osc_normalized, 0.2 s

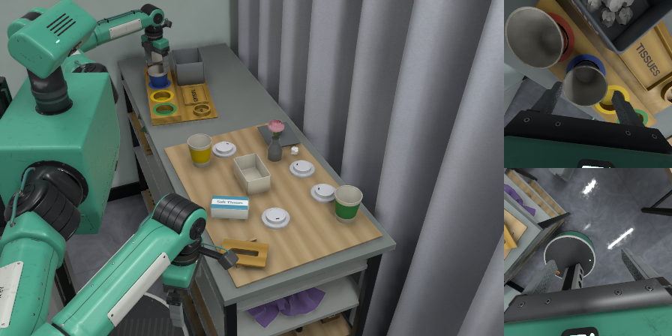R 356 -372 260, -1 0 -100, -23 -97 0, 110. L 159 858 119, 0 0 -100, 74 -67 0, 85. Base. Camera 450 -998 1080, 4 78 -63, 100 -4 1

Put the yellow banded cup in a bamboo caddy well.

[0.000, 0.000, 0.000, 0.000, 0.000, 0.000, -1.00, 0.070, -0.181, 0.078, 0.000, 0.000, 0.000, -0.54, 0.000, 0.000, 0.000]
